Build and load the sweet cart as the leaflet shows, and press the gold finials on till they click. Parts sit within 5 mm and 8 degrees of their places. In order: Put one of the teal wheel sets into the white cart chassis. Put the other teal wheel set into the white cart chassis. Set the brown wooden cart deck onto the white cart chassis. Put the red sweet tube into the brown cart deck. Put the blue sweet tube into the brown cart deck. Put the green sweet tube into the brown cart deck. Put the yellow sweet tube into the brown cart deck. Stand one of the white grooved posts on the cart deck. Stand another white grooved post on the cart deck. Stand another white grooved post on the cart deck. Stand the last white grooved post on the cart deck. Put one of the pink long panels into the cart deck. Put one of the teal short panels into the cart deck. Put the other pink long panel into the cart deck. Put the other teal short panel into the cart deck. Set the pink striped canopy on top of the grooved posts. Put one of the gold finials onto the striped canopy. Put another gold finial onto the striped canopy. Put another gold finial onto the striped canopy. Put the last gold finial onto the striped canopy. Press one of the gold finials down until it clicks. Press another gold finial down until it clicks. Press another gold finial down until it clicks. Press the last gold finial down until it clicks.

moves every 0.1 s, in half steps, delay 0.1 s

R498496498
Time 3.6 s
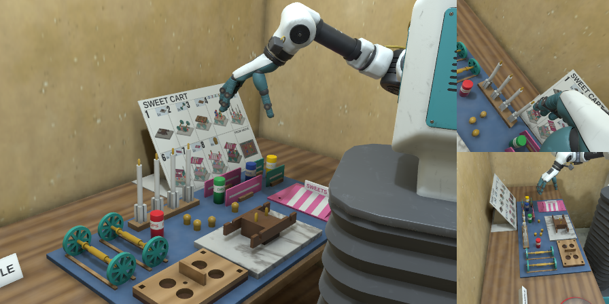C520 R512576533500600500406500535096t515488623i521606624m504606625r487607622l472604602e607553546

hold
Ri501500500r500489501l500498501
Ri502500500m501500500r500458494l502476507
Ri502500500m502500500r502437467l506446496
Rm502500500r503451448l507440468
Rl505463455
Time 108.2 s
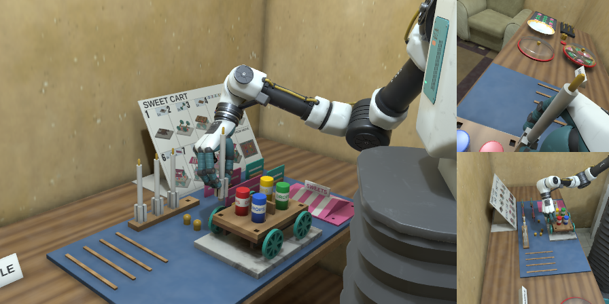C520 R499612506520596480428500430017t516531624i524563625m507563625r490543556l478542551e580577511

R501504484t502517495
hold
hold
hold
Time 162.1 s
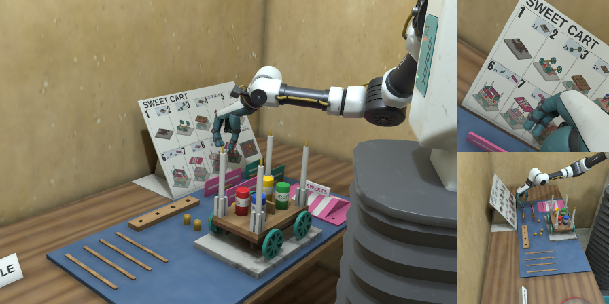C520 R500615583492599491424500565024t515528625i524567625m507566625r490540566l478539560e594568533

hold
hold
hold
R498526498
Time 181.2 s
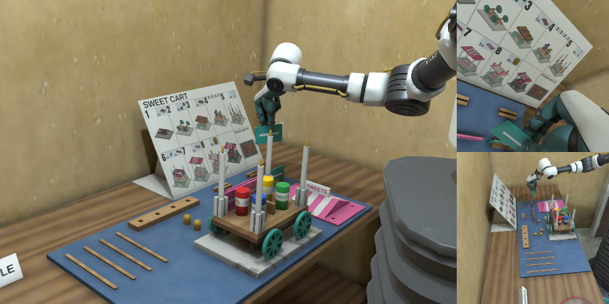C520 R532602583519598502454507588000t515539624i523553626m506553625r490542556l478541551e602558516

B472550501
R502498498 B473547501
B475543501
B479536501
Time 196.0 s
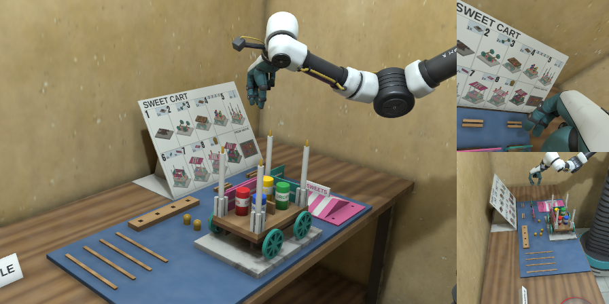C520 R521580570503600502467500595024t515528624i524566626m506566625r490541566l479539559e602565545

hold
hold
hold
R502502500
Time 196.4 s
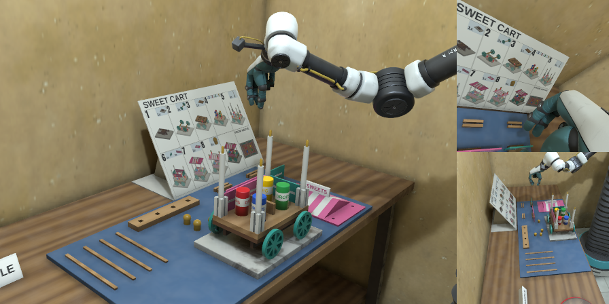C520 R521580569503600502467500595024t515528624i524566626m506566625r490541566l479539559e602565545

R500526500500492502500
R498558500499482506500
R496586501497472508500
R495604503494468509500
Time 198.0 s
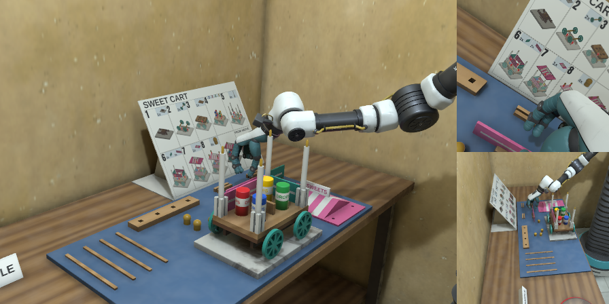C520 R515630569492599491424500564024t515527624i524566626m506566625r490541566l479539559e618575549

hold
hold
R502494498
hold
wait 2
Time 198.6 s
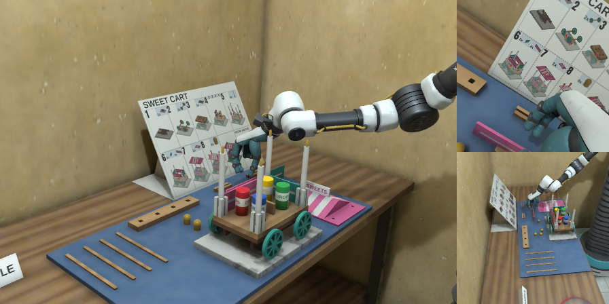C520 R515629570492599491424500564024t515527624i524566626m506566625r490541566l479539559e619575550

R502522500
R502544500t500505500i500495500m500495500
R502550498t501505499i500497499m500498499
R501536496t500504500i500496500m500496500
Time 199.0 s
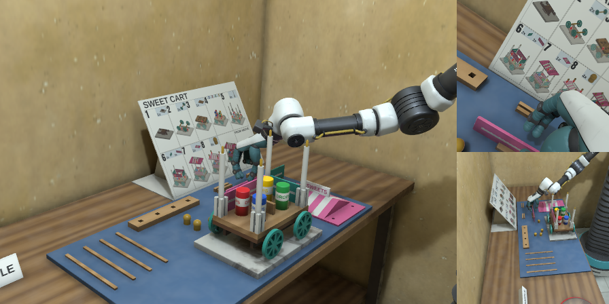C520 R515635570492599491424500564019t515530624i524564626m506564625r490541566l479539559e618576547

R502520498t501504499i500497499m500498499
R502506498t500500501i500499500m500498500
Rt500504499i499498499m500498499l500500499
Rt500502501i500497501m500497501l500499500
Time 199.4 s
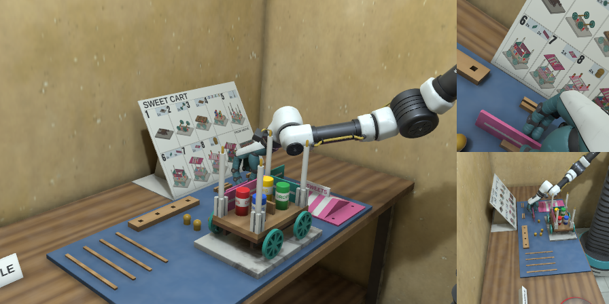C520 R515639570492599491424500564013t515533624i524561625m506561625r490541566l479539559e617577545

Rt500503501m500496501
Rt500503501i500496501m500496501l500500501
Rt500505500i500494500m500495500
Rt500506499i500493499m500494499
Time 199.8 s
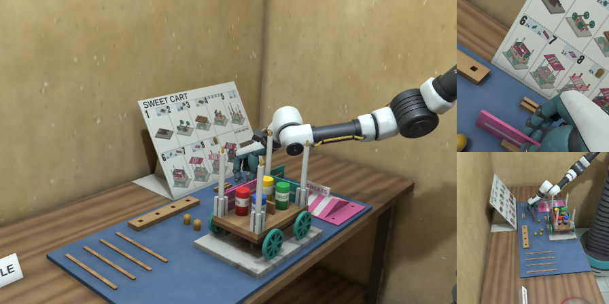C520 R515639570492599491424500564005t515537625i524557626m506557626r490541566l479539560e617577545

Rt500503499i500497499m500499499
Rt500508497i499496498m500498498r500500499l500500499
Rt501515494i498494497m499495497r500500497l501500497
Rt502518493i498491496m499492496
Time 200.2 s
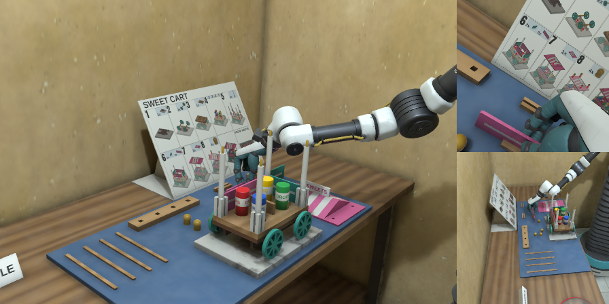C520 R515639570492599491424500564000t515539624i524554626m506555625r490541565l479539559e617577545

Rt502516494r500500497l501500497
Rr500500497l501500497
hold
Rr500500497l500500498
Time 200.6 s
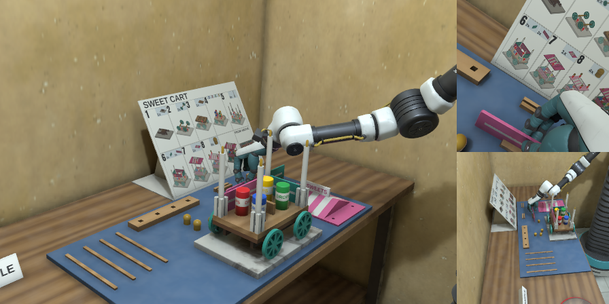C520 R515639570492599491424500565000t515540624i524554625m506554625r490540561l480539555e617577545

hold
R502488498r500501497l500500498
R502474498
R503458496
R502448490500500502500r499501498l500501499
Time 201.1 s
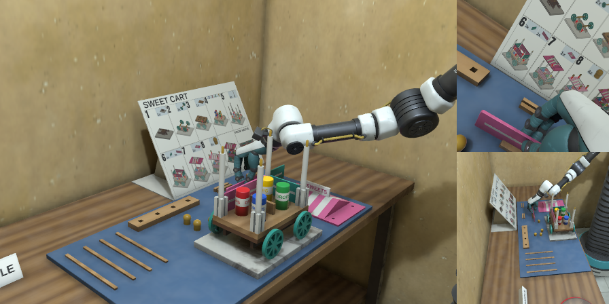C520 R515638570492599491424500565000t515540624i524554625m506554625r491541558l479539553e617577545

R502434476501500504500
R503416452501498506500
R502402433501498506500r500502499l500501499
R501398427501498506500
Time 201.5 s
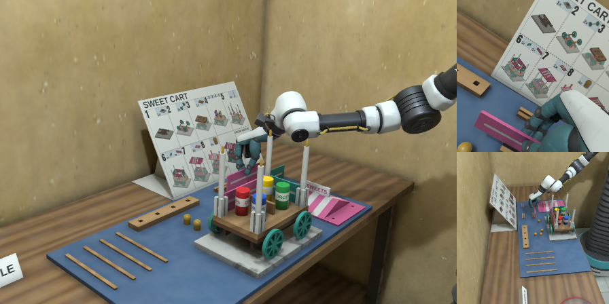C520 R515626565490599491424498564000t515540624i524554625m506554625r490542556l479540552e621576550

R499396427
R497396428499500504500
R495396430
R494400432500498502500
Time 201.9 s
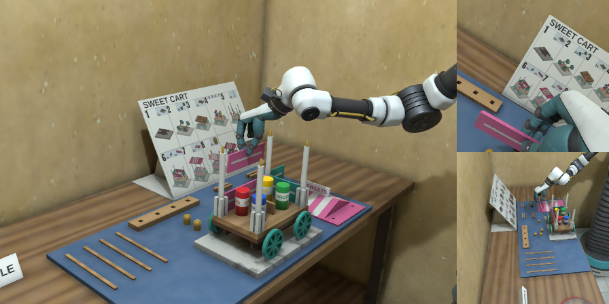C520 R515606551486599492423495564000t515540624i524554625m506554625r490543556l478541551e620576550

R492400431
R493404428
R495412428500498500500
R499422427
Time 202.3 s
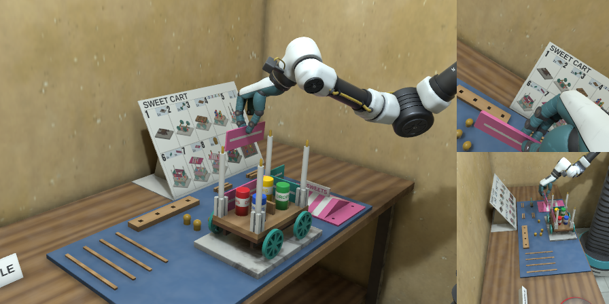C520 R513587538485598491423494563000t515540624i524554625m506554625r490543556l478541551e611576541

R505434428
R513446427500498500500
R522456425
R531464422500498502500
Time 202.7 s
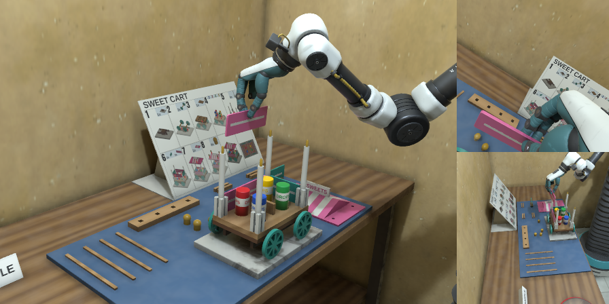C520 R514574524485598491422494563000t515540624i524554625m506554625r490543556l478541551e603577525

R537474419
R543482419500498500500
R549492422
R551502432
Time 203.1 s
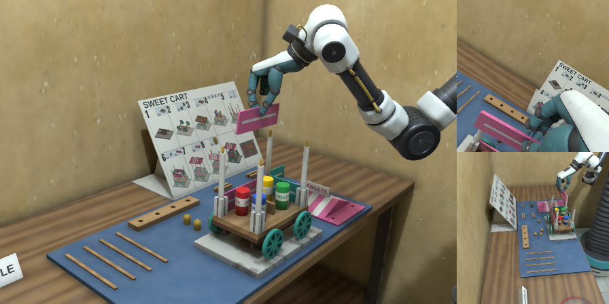C520 R520569509484598491422493562000t515540624i524554625m506554625r490543556l478541551e603579507

R551516444498500498500
R548526458499500496500
R544534471497500495500
R542542483497502493500
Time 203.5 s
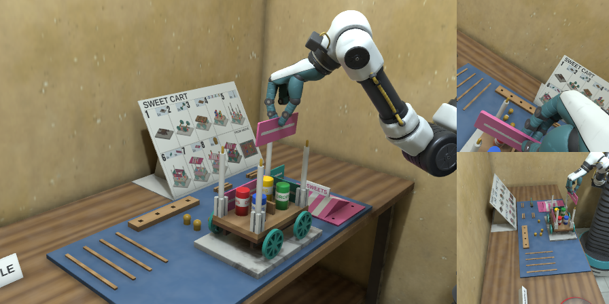C520 R530572497485598490421494562000t515540624i524554625m506554625r490543556l478541551e611583493

R536546492498502491500
R529552497496502489500
R522558502492502488500t503516494i497490497m500493497l500501500
R515566507491502484500
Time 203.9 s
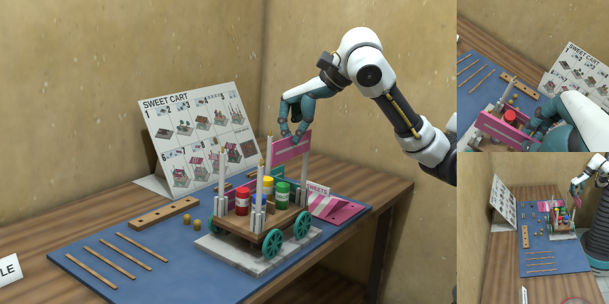C520 R537581495491599488422500562000t515540624i524554625m506554625r490543556l478541551e619587491

R504570511488502479500
R495574515484502477500
R489570518484502477500
R485562518484502479500
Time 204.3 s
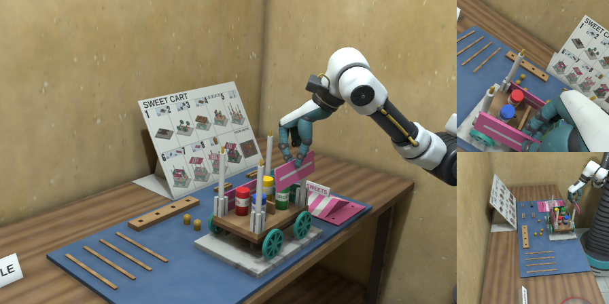C520 R538596497503598480424515563000t515540624i523553626m506554625r490544556l478542551e621590501

R488542512489502484500
hold
R500500498498500498500
hold
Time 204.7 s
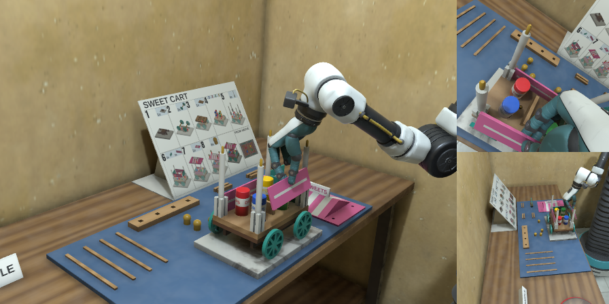C520 R536605500514595472427529562000t515540624i523553626m506554625r490544556l478542551e618589509

R502496498
R500496502
R490498508500504502500
R481498515500506502500
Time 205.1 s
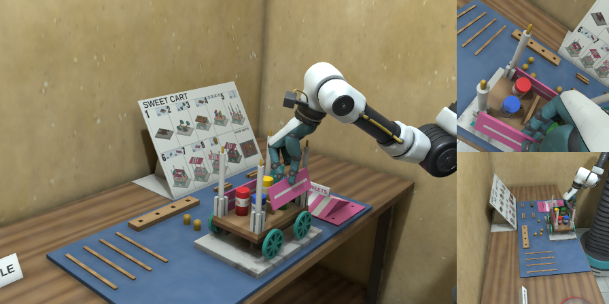C520 R536605499515595472427529562000t515540624i523553626m506554625r490544556l478542551e618588509

R479500516500506502500
R481500515
R490500508
R495500503
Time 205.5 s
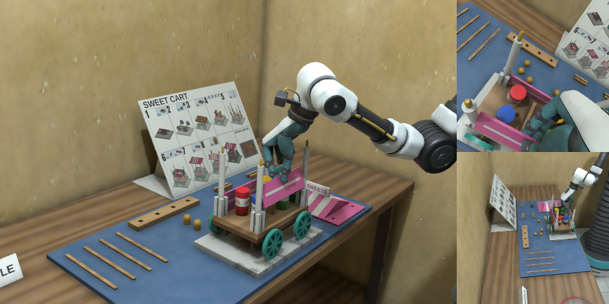C520 R532606503513595471429529564000t515540624i523553626m506554625r490544556l478542551e616587512

R500502500
R502504498
R502504498
R502504498
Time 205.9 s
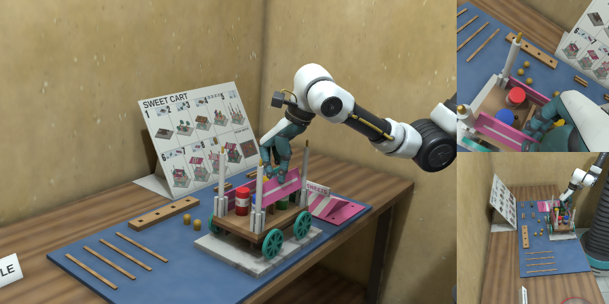C520 R531607503513595471429529564000t515540624i523553626m506554625r490544556l478542551e615587512

R502504502
R502502502502500502500
R504498499508500512500
R510496492516500521500
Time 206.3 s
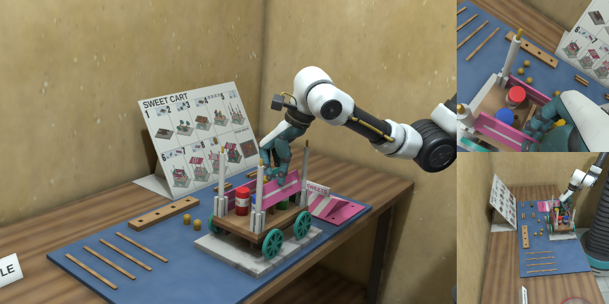C520 R531608504512595472429528564000t515540624i523553626m506554625r490544556l478542551e616587513

R515498486522500524500
R515498484522500524500
R515502486518500522500
R514504490515500519500
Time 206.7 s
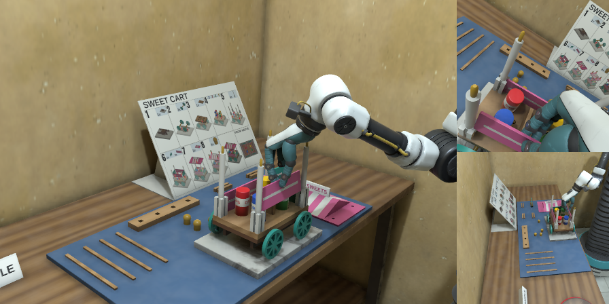C520 R532608502498599484426509567000t515540624i523553626m506554625r490544556l478542551e624591506

R509504494
R505500497503500505500
hold
hold
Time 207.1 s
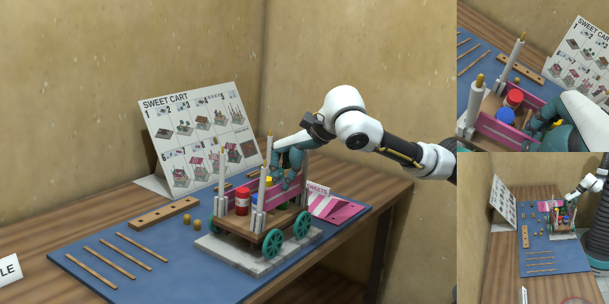C520 R533609502489599490426499567000t515540624i523553626m506554625r490544556l478542551e630593502

R500496498
hold
hold
R500512498
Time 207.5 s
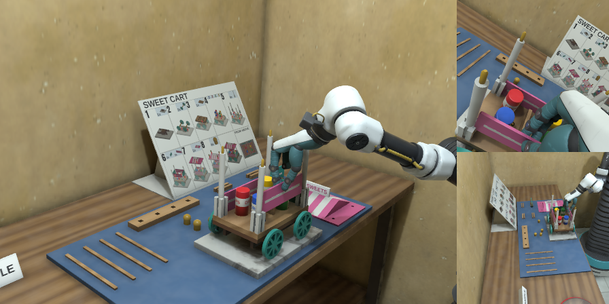C520 R533609502489599490426499567000t515540624i523553626m506554625r490544556l478542551e630593502

R500528498502500500500
R502536498
R502532498
R502524498
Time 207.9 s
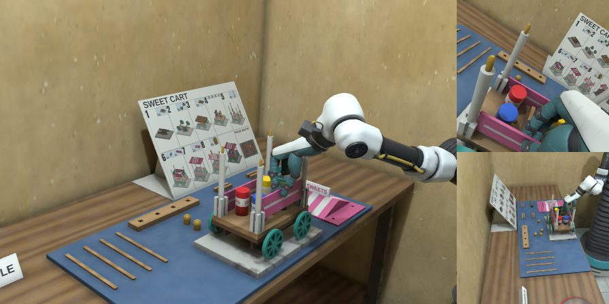C520 R533614502489599491426498567000t515540624i523553626m506554625r490544556l478542551e632594502

R502516498t502512496i498493497m500496498
R500506498t501504499i499497499m500498499
Rt500499500i500501500m500501500
Rt500497500i500503500m500503500
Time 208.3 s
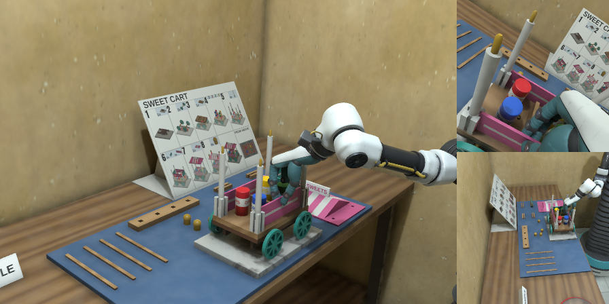C520 R533618502489599491426498567000t515539624i523554626m507554625r490544556l478542551e633594502

Rt500496500i500505500m500505500
Rt500494500i500508500m500506500r500498504l501498504
Rt500496500i500506500r500499504l500499503
Ri500503499r500498506l501498505
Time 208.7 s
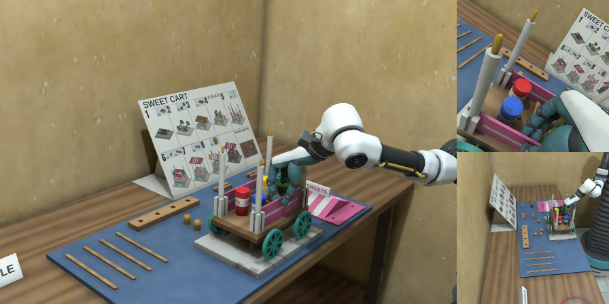C520 R533618501489599491426498567010t515534624i523559626m507559625r490543557l478541552e633594502

R502498500r500500504l500500503
Rr500500503l500500503
Ri501500500r500500502l500500502
Rr500500502
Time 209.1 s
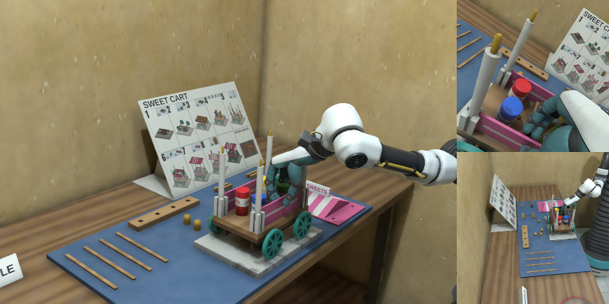C520 R533618502489599491426498567014t515532624i523562625m507562625r490542563l478540557e633594503

Rl501500501
Rr500499501l501500501
R502484498r500499501
R502462498l500499501
R496436499502500498500r500499501
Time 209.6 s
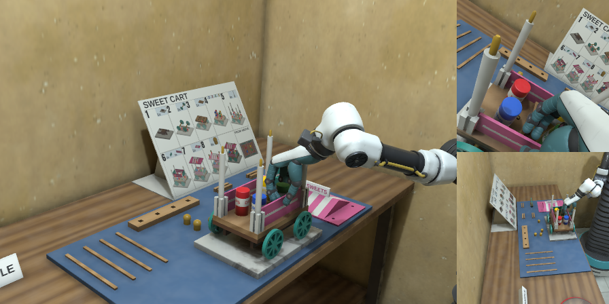C520 R533617502489599491426498567014t515532624i524562625m507562625r490541565l479540559e633594503

R489422504505500497500
R474420522507500493500t500495500i500504500m500505500
R451428548510500488500
R437442576515498484500
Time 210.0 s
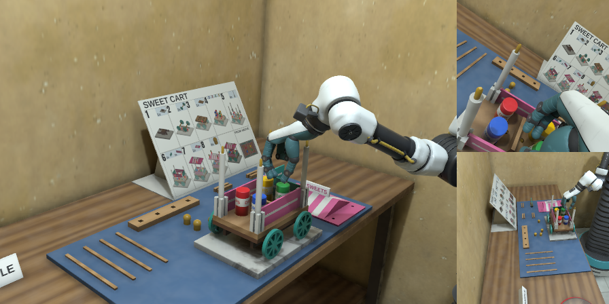C520 R530603505492600494426498567019t515530624i524564625m507564625r490540566l478539559e625591502

R436458594515498484500
R446474606514498488500
R459484610512498490500
R471496615512498490500
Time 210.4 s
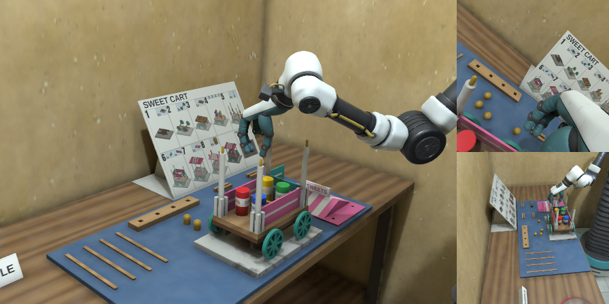C520 R518596524502600504425499566024t515527624i524566625m507567625r490540566l478539559e609583514

R481508614510500492500
R489518618509500494500
R499528616507498493500
R509534616507498493500
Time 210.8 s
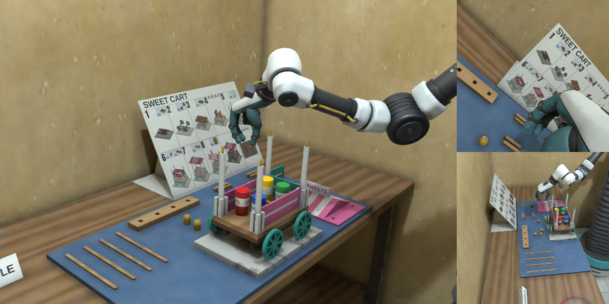C520 R514599547509599510424500565024t515527624i524566625m507567625r490540566l478539559e605577529

R521540610507500495500
R530544605507500497500
R538550605507500497500
R545552598
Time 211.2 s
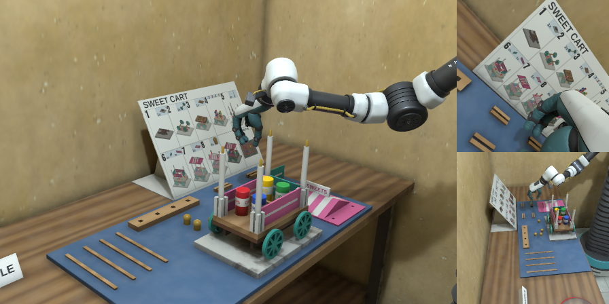C520 R518608570513598515424500565024t515527624i524566625m507567625r490540566l478539559e610573544

R552556593502500498500
R560556584502500498500
R569558580502500498500
R571556568
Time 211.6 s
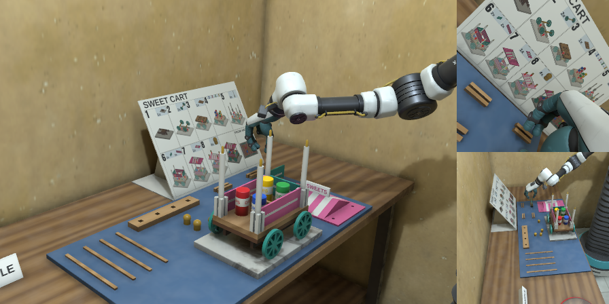C520 R528620588514598516424500565024t515527624i524566625m507567625r490540566l478539559e620570557

R569550557
R550534536
R526514515
hold
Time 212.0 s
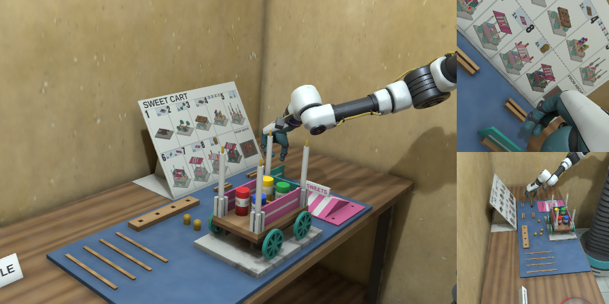C520 R539629599514598517424500564024t515527624i524566625m507567625r490540566l478539559e631565568

hold
hold
hold
hold
